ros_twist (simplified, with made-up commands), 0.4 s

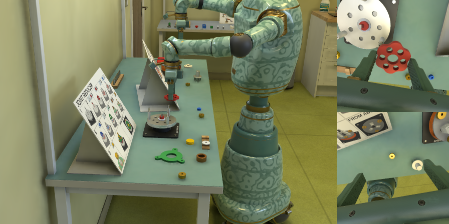R 398 -241 1079, 0 -1 -100, -9 -100 1, 110. L 513 310 961, -1 -1 -100, -23 -97 1, 60. Base. Camera 727 1929 1538, -11 -92 -37, -99 12 2

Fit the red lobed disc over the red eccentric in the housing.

right_twist: {linear: {x: 0.000, y: 0.000, z: 0.000}, angular: {x: 0.00, y: 0.00, z: 0.00}}
right_gripper: {position: 0.110}
left_twist: {linear: {x: 0.102, y: 0.136, z: -0.056}, angular: {x: 0.01, y: 0.01, z: 0.11}}
left_gripper: {position: 0.050}
cmd_vel: {linear: {x: 0.000, y: 0.000}, angular: {z: 0.000}}
